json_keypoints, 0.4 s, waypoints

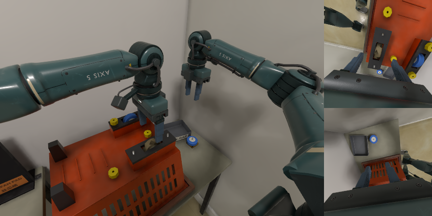R 517 -399 367, 0 0 -100, -99 -12 0, 42. L 406 -158 367, 0 0 -100, 99 13 0, 80. Base. Camera 107 -41 664, 73 -38 -57, -46 -89 0
{"right": {"points": [517.0, -399.8, 487.0, 547.3, -395.7, 366.9, 485.9, -402.9, 367.1]}, "left": {"points": [406.6, -158.0, 487.3, 455.7, -151.5, 367.1, 356.8, -164.8, 367.4]}, "base": [0.0, 0.0, 0.000]}

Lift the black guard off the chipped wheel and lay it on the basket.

{"right": {"points": [517.2, -399.7, 486.9, 547.3, -395.4, 366.8, 485.9, -402.7, 367.0]}, "left": {"points": [406.2, -159.2, 423.1, 450.7, -154.4, 303.3, 362.6, -165.4, 303.0]}, "base": [-0.2, 0.0, 0.000]}
